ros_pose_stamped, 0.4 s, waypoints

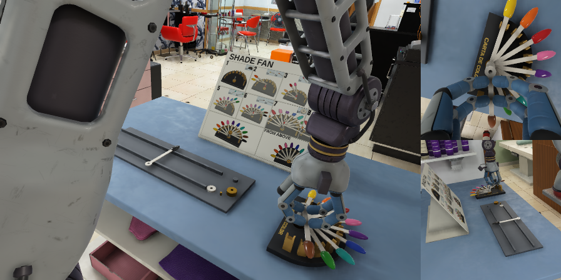R 711 -178 61, 0 0 -100, 35 -94 0, 4, tips 18 -10 130, 18 10 130, -18 10 130, -18 -10 130. Base. Camera 267 -215 437, 76 45 -48, 54 -84 6
pose: {position: {x: 0.7108, y: -0.1778, z: 0.0607}, orientation: {x: -0.984, y: -0.176, z: -0.001, w: 0.000}}
gripper: {position: 0.0036}
thumb: {thumb_x: 0.0184, thumb_y: -0.0095, thumb_z: 0.1296}
index: {index_x: 0.0184, index_y: 0.0101, index_z: 0.1300}
middle: {middle_x: -0.0184, middle_y: 0.0100, middle_z: 0.1303}
ring: {ring_x: -0.0184, ring_y: -0.0099, ring_z: 0.1303}
base: {forward: 0.0000, left: 0.0000, turn_left: 0.000}

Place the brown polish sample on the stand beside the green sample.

pose: {position: {x: 0.7109, y: -0.1775, z: 0.0536}, orientation: {x: -0.984, y: -0.176, z: -0.001, w: 0.000}}
gripper: {position: 0.0000}
thumb: {thumb_x: 0.0184, thumb_y: 0.0024, thumb_z: 0.1207}
index: {index_x: 0.0184, index_y: -0.0095, index_z: 0.1155}
middle: {middle_x: -0.0184, middle_y: -0.0101, middle_z: 0.1163}
ring: {ring_x: -0.0184, ring_y: 0.0111, ring_z: 0.1154}
